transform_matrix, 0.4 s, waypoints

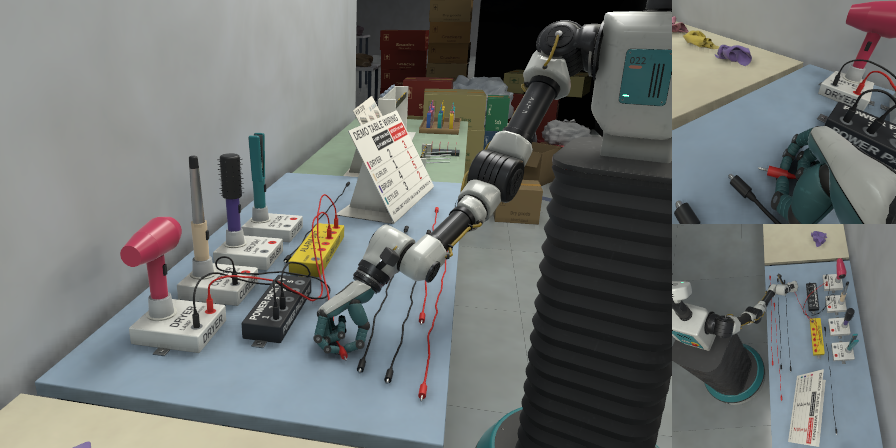R 651 -359 799, 38 30 -88, 61 -79 -1, 0, tips 18 34 106, 21 56 108, 6 43 65, -10 40 58, -21 40 53. Base. Camera 1404 121 1379, -79 -51 -34, -55 84 0
matrix: 0.693 0.614 0.377 0.651 0.536 -0.789 0.300 -0.359 0.482 -0.006 -0.876 0.799; gripper: 0.000; thumb: 0.018 0.034 0.106; index: 0.021 0.056 0.108; middle: 0.006 0.043 0.065; ring: -0.010 0.040 0.058; little: -0.021 0.040 0.053
base: 0.000 0.000 0.000

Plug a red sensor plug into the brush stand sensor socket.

matrix: 0.700 0.634 0.330 0.645 0.588 -0.773 0.237 -0.370 0.405 0.028 -0.914 0.863; thumb: 0.019 0.042 0.103; index: 0.020 0.049 0.105; middle: 0.006 0.045 0.063; ring: -0.010 0.041 0.057; little: -0.021 0.042 0.051
